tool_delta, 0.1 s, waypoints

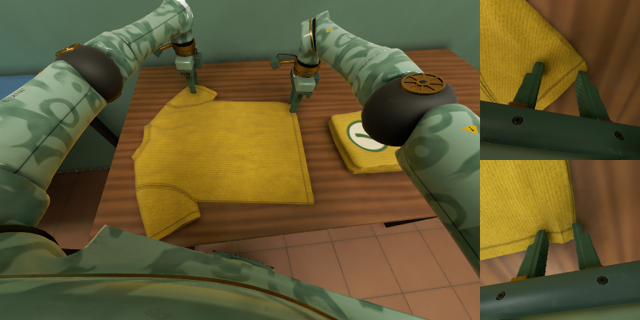R 181 409 455, -1 100 0, 4 0 100, 31. L -171 409 557, -1 100 0, 3 0 100, 40. Base. Head 14 60. Camera 423, 0 87 50, 100 0 0

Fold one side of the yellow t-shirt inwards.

R500497503499500499493 L500497504500499500490 E499500
